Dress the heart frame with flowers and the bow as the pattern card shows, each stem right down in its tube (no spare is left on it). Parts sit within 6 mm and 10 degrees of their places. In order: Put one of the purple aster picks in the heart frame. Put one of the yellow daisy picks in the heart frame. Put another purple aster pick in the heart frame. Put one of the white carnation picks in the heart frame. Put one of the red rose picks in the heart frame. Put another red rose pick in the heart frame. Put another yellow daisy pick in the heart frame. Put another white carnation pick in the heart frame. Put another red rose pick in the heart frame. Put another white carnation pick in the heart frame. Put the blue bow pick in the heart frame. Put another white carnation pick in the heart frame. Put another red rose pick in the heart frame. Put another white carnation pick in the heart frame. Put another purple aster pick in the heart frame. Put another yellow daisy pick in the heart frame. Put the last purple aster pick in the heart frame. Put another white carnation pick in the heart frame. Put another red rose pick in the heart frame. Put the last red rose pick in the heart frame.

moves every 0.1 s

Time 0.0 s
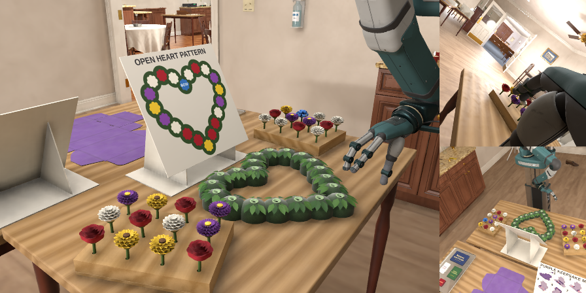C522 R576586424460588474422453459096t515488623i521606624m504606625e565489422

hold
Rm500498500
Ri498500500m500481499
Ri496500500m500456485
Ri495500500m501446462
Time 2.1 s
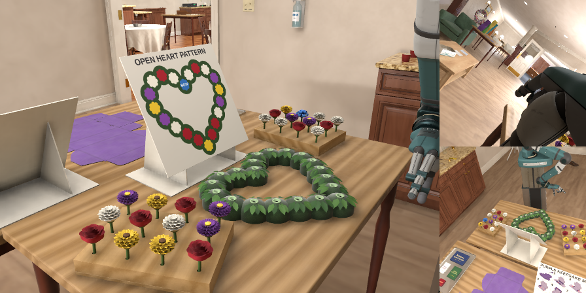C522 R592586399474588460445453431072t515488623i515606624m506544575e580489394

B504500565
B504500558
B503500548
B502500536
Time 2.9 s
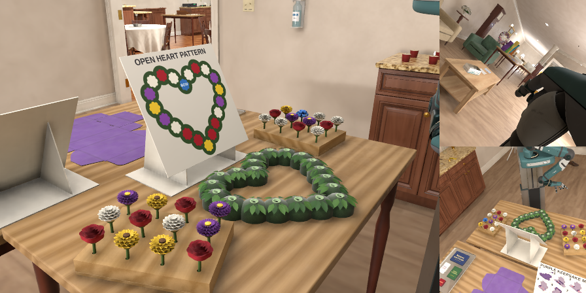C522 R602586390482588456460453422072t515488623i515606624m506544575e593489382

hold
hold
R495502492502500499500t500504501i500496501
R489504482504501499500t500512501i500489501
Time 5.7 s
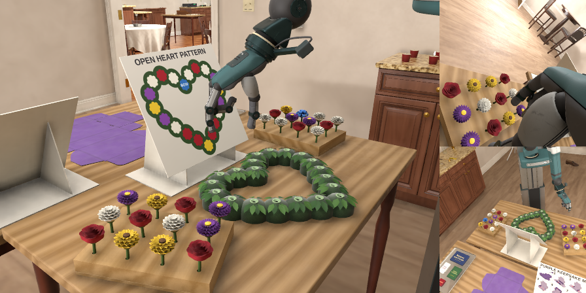C522 R505556418500600500404500473042t515508624i515586625m506544574e557420436

R500500502
hold
hold
hold
R498508498
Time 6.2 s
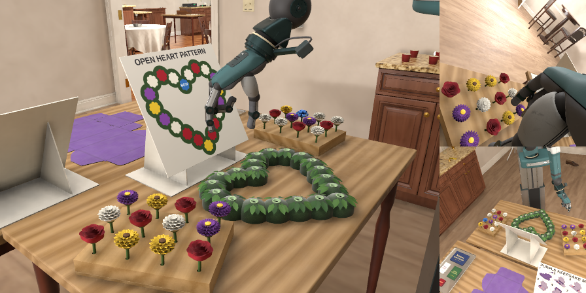C522 R505557418500600500404500473042t515508624i515586625m506544574e557420437

R495518494500500499500
R491531490500499499500
R488541487500498500500
R487546484500497501500
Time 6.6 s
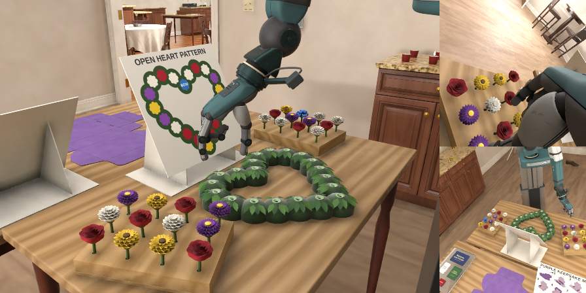C522 R501572414501600500404501471042t515508624i515586625m506544574e551432433

R486546483500497501500
R485545482500498500500
R485542482500498500500
R489532486500498501500
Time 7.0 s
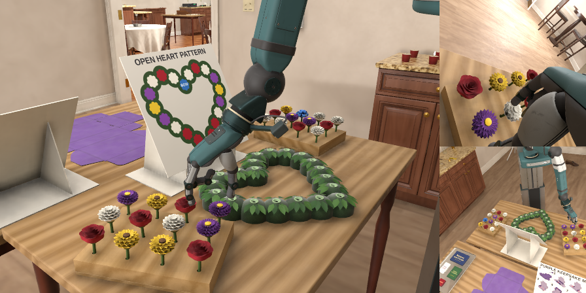C522 R494591406501600500405501468042t515508624i515586625m506544574e547452429

R493521491
R497511496
hold
hold
hold
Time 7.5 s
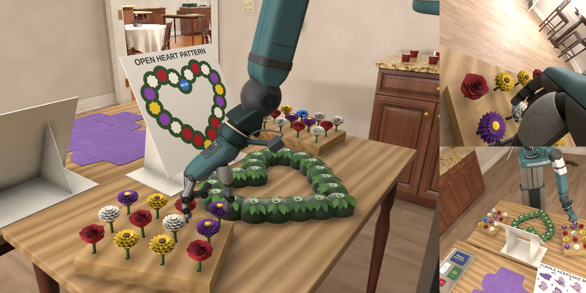C522 R493595405501600500406501467042t515508624i515586625m506544574e547459428

R500508499500500501500t500505500i500495500
R500517499
R500519499i500495500
R500516499t500504500i500495500
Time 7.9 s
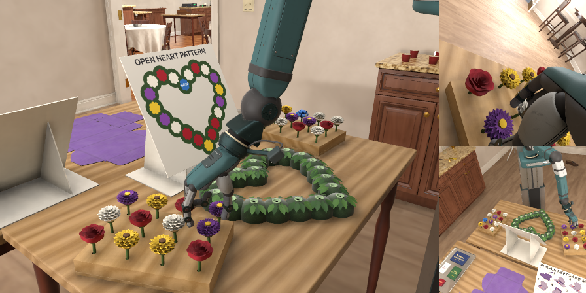C522 R493600404500600500406500467035t515512624i515581625m506544574e547465428

R500511500i500495500
R500506500t500503500i500495500
Rt500504500i500495500
Rt500504500i500495500
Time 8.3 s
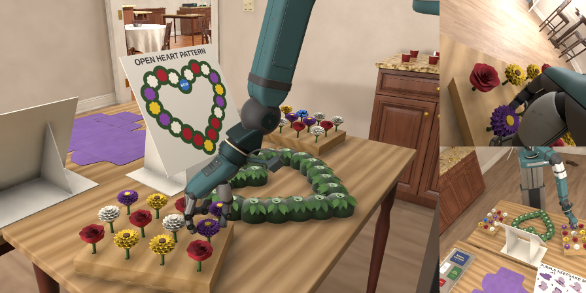C522 R493604404500600500406500467029t515516624i515575625m506544574e547468427

Rt500499500i500498500
Rt500503499i500496499m500500499
R500497500t501506499i501494499m500500497
R500492500i501495499m500500497
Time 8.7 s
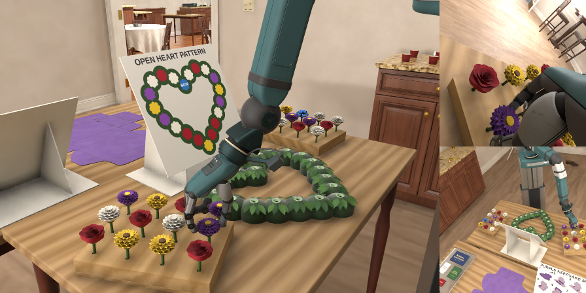C522 R493603404500600500406500467027t515517624i515573625m506544572e547468427

R500479501t500507500i500495500m500500497
R500465502m500500497
R501457509500501500500m500500497
R502456518500503500500t500505499i501493499m500500497
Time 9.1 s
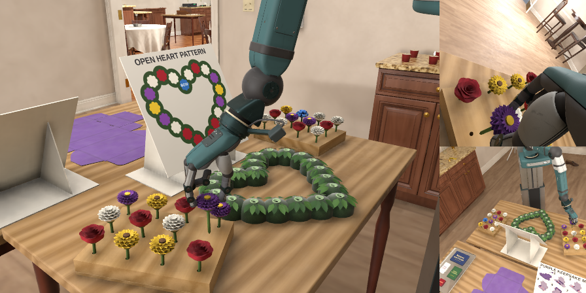C522 R493587407499600500405499468026t515518625i515574626m506544568e547454428

R502462529500505500500
R502471539500507499500m500500497
R503481546500509499500
R503490549500510499500
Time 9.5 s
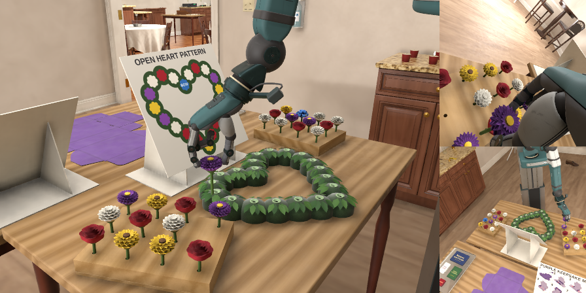C522 R495576424499600500402499480027t515517624i515573626m506544565e547440437

R503499551500510500500
R503506551500510500500
R503512551500510500500
R503517549500510500500
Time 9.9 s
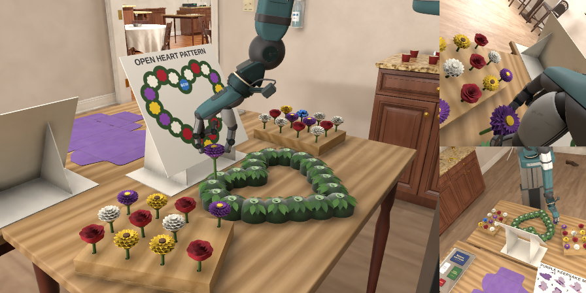C522 R496579445499600500400499495027t515517624i515573626m506544565e545440450

R503524544500509500500
R502528538501508500500
R502526525
R501519513501502500500
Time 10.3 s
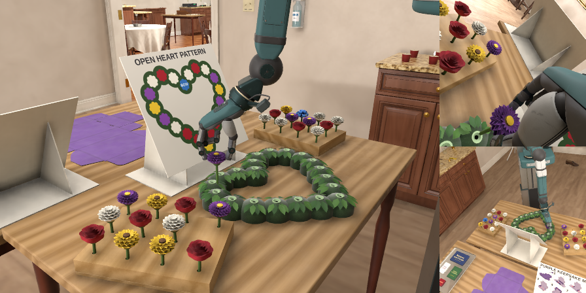C522 R497590458500600500400500504027t515517624i515573626m506544565e543450459

R501510505500501500500
R500503502
R500500502
hold
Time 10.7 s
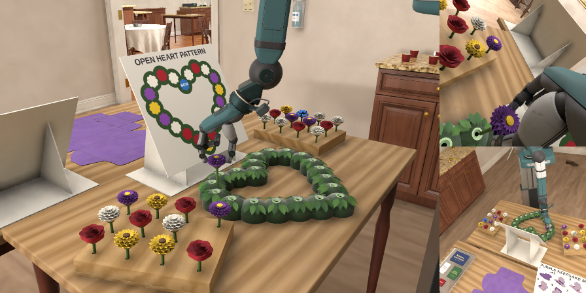C522 R497592459500600500400500505027t515517624i515573626m506544565e543453460

R500501501
R498505500
R497510500
R498517500
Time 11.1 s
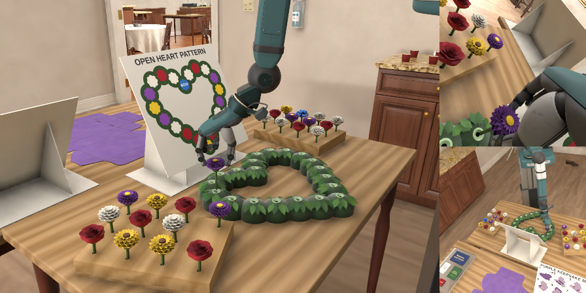C522 R496595459500600500400500505027t515517624i515573626m506544565e543455460

R500522500
R500520500
R500516500
R501509500
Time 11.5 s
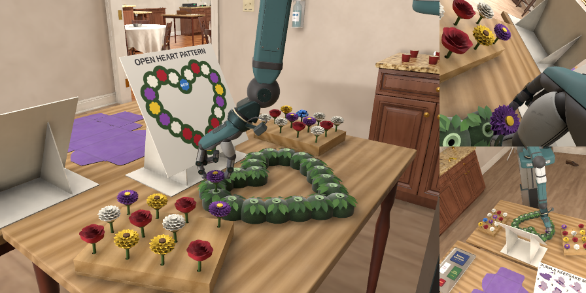C522 R496603459500600500400500505027t515517624i515573626m506544565e542464460

hold
hold
R500500500t500504500i501496499
R500501500500500499500t500501500i500499500
R500500500t500499500i500501500
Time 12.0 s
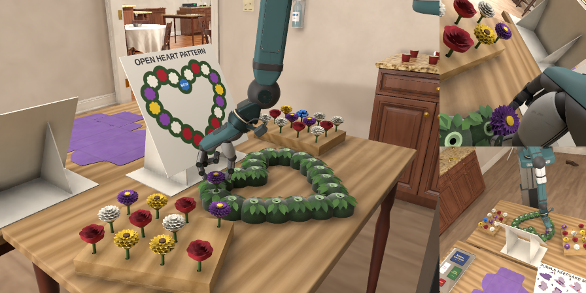C522 R496604459500600500400500505028t515516624i515573625m506544565e542465460

R500497500t500497500i500503500
R500489500t500495500i500505500
R499481499t500490500i500512500m500500504
R494476494500499500500t500494500i500510500m500500506
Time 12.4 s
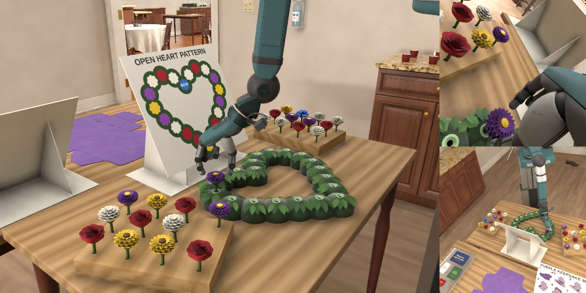C522 R496599459500600500400500505036t515511624i515580626m506544566e542460460

R486476488500497500500m500500506
R474481478500495500500i500501500m500500505
R465487469500494500500
R461494465500493500500m500500502
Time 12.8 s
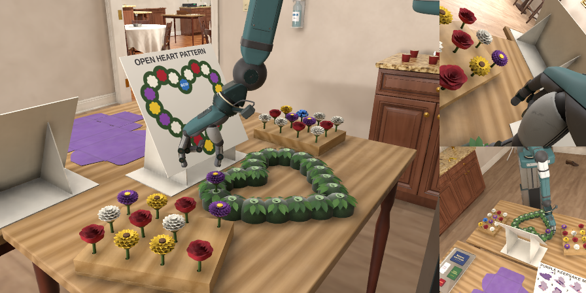C522 R486591450500600500400500498042t515507624i515586626m506544573e543455455

R460498463500493500500
R461502463500494500500
R463505466500495500500
R472508474500496501500
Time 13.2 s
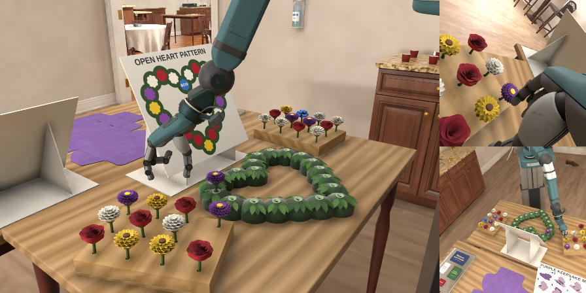C522 R468592435501600500401501489042t515507624i515586626m506544574e543464447

R483509484500498501500
R493506492
hold
hold
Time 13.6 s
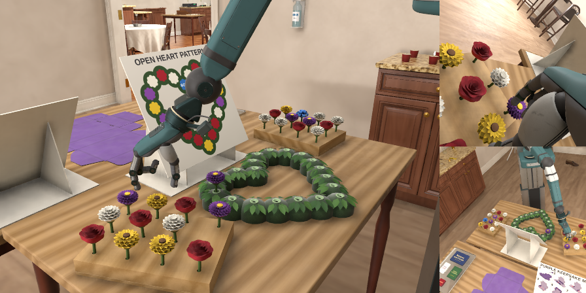C522 R464594430501600500401501487042t515508624i515586626m506544574e543470445

hold
R500509500t500505500i500496500
R500518500500500501500
R500520500i500496500
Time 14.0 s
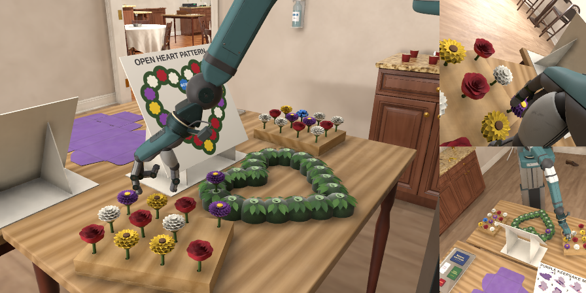C522 R464598430500600500401500487038t515511624i515583626m506544574e544474445

R500517500t500504500i500496500
R500511500i500496500
R500505500t500503500i500495500
Rt500504500i500495500
